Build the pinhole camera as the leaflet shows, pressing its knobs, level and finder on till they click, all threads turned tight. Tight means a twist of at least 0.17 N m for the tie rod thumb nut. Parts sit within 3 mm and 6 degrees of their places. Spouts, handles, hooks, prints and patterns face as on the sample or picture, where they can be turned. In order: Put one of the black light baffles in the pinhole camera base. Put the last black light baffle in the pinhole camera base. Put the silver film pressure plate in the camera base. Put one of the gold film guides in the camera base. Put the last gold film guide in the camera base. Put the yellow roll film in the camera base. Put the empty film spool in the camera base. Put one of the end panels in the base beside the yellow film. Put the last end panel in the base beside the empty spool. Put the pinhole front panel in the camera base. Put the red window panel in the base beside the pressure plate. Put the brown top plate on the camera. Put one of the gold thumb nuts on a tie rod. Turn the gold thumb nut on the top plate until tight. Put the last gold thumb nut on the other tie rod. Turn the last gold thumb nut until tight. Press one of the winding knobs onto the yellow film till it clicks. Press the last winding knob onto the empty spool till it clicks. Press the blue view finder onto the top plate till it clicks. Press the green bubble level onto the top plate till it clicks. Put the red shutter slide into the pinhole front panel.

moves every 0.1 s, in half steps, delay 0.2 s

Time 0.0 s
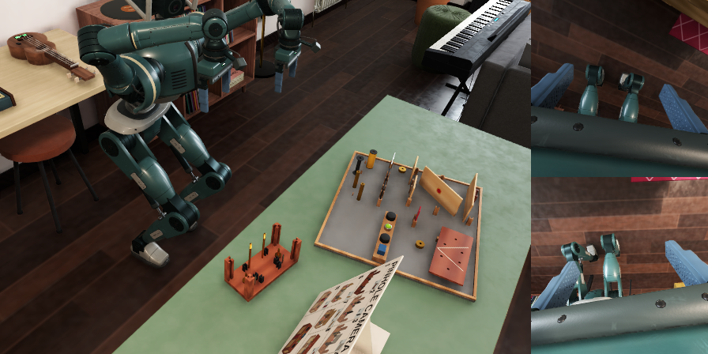C540 R481668523499600500459500409110e409628517 L533685586500600500458500409110e520644659

hold
R500494500 L500496500
R500482500e500482500 L500482500e500482500
R500466500e500464500 L500464500e500464500
R500454500e500456500 L500452500e500454500
R500448500e501454503 L500448500e498454499
R500452500e501456503 L500452500e498456499
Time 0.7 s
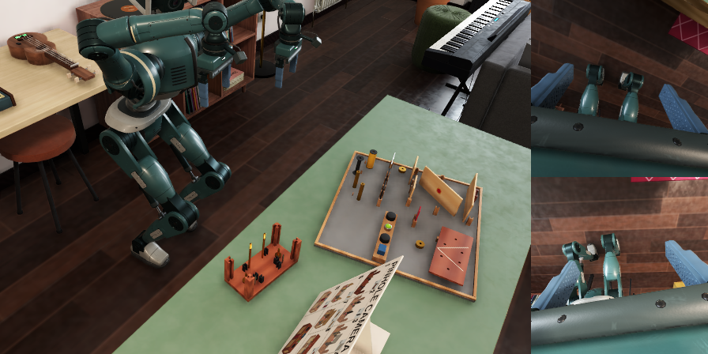C540 R481663523499600500459500409110e409625517 L533680586500600500458500409110e519640659

R500458500e500460500 L500460500e500460500
R500460500e500460500 L500462500e500460500
R500464500e498460499 L500464500e502460501
R500476500e497464497 L500474500e504466502
R500490500e498482495
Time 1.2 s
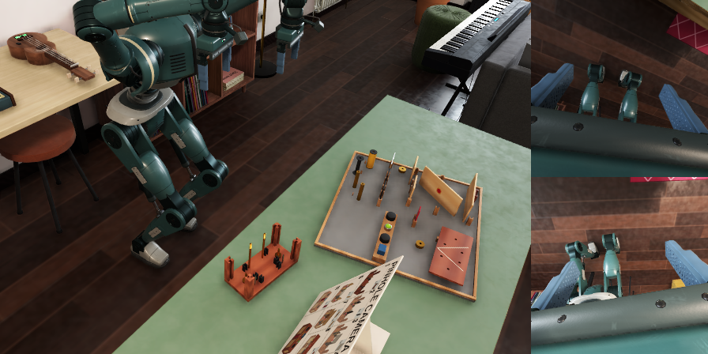C540 R481650523499600500459500409110e409613517 L534668586500600500458500409110e519628659

Re499498497
hold
hold
hold
R500500500 B500500499
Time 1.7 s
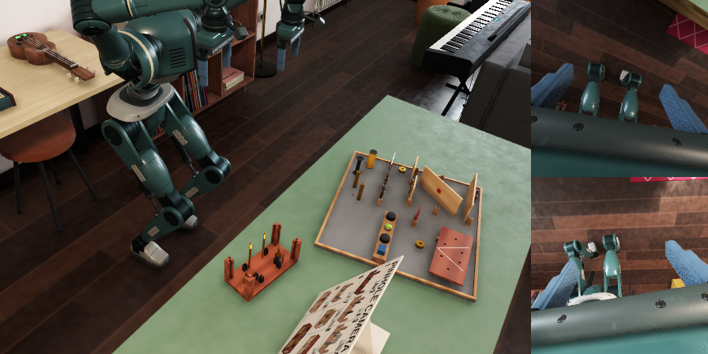C540 R481648523499600500459500409110e409609517 L534666586500600500458500409110e520624659

B503500494
B507500485
B511499475
B515499466
B520498458
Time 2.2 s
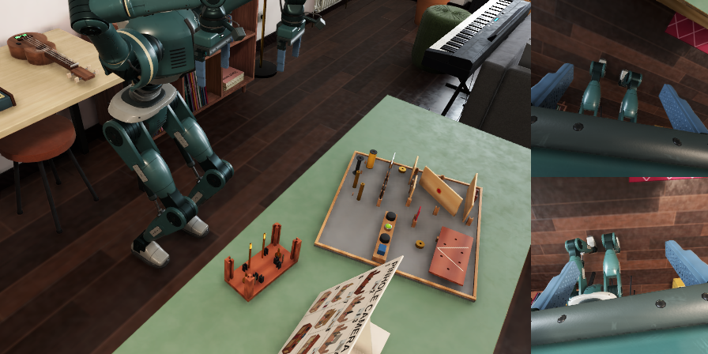C540 R480648520499600500456500410110e408609516 L534665582500600499455500411110e522624657

B523498450
B526498443
B529498436
B532497430
B534496426
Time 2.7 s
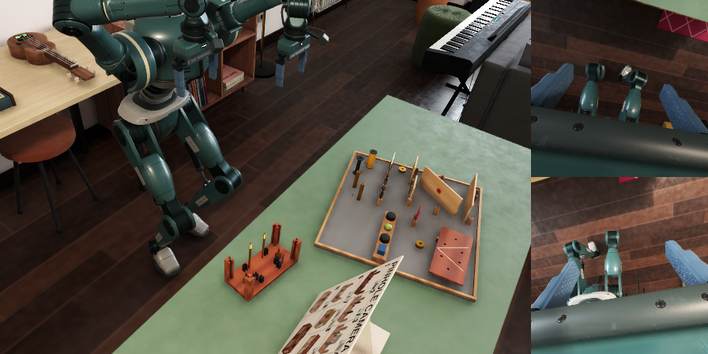C540 R470648505499600500441500419110e399609514 L534665556500600500440500420110e534624634

B535496423
B536496421
B537496419
B537496419
B536496420
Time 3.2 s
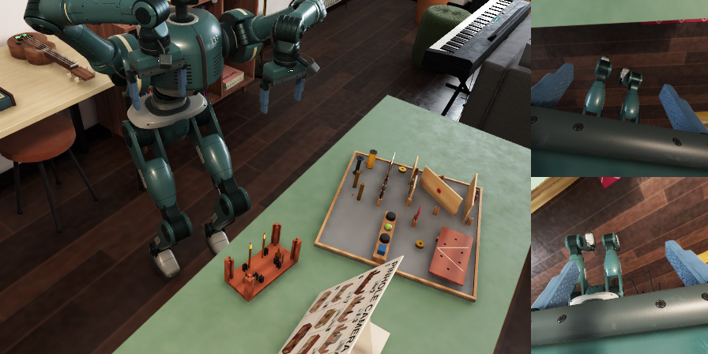C540 R449648485500600501420500440110e384609514 L525665516500600500420500441110e547624591

B535496422
B534496425
B532496429
B530497434
B527498441
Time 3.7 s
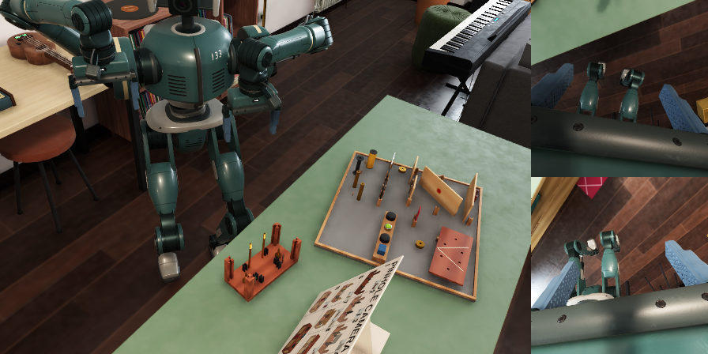C540 R422648472500600501406500466110e368609519 L504665479500600500406500467110e547624544

B524498448
B520498456
B516499464
B512499472
B508499482
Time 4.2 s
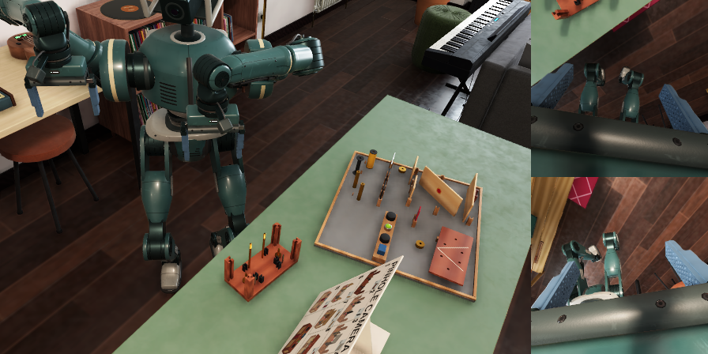C540 R402648468500600501401500485110e358609525 L484666458500600500401500486110e538624511

B504500492
hold
hold
hold
hold
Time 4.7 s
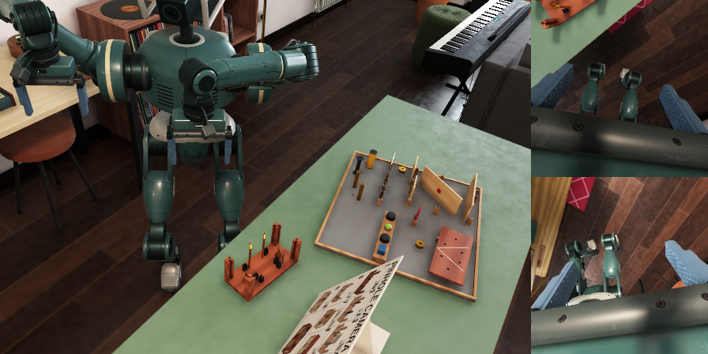C540 R398648467500600501401500490110e356609527 L479665454500600500400500491110e535624502

hold
hold
L507492503500500500460
L518488510500500500460
L541494522500498500460
L563508531500494500500
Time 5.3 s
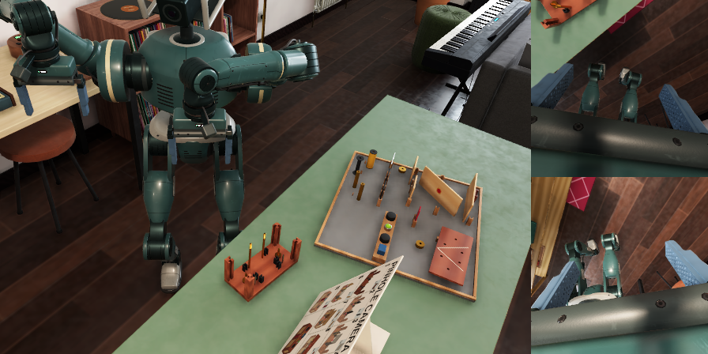C540 R398648467500600501401500490110e356609527 L479665454500600500400500491110e535624503

L581518539500490500500
L591526543500486500460e587510546
L592530545502482501500e587514552
L592532545503478499500e581520554
L590534544501476498500e576526556
